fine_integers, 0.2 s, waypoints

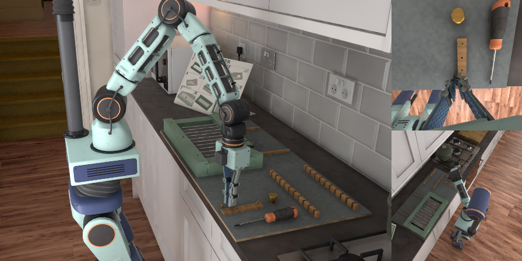R 337 -296 44, -1 -1 -100, 23 -97 0, 7. Base. Camera -135 -1335 712, 30 88 -36, 95 -32 1
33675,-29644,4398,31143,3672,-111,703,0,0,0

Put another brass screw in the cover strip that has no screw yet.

33771,-29491,7959,31231,3670,-101,23,3,28,1
